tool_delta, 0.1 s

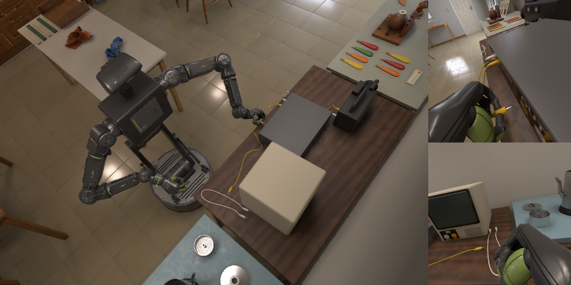R -329 1350 515, 69 64 35, 54 -13 -83, 0, tips 21 44 80, 17 48 124, 6 44 75, -10 41 66, -22 39 60. L 91 1473 926, 26 94 -23, -64 -1 -77, 0, tips 17 -37 105, 19 -57 108, 7 -45 63, -10 -43 56, -22 -42 50. Base. Camera 1501, -12 87 48, 99 14 0

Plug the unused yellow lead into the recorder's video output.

R500500500t500500500i499500500m500500500r500500500l500500501 L503503501500500500500t504475482i506525480m500500500r500500500l500500500 B500500500
